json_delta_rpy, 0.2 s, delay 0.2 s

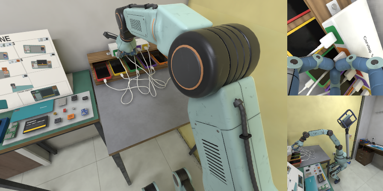R 716 32 126, 58 -3 -82, 39 -87 31, 5, tips 0 -11 132, 8 5 131, -9 5 132. Base. Head -22 47. Camera 96 180 466, 63 -26 -73, -38 -92 0

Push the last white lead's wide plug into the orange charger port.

{"arm": {"grip": 0.12, "thumb": {"thumb_x": 0.0, "thumb_y": -0.4, "thumb_z": 0.9}}}
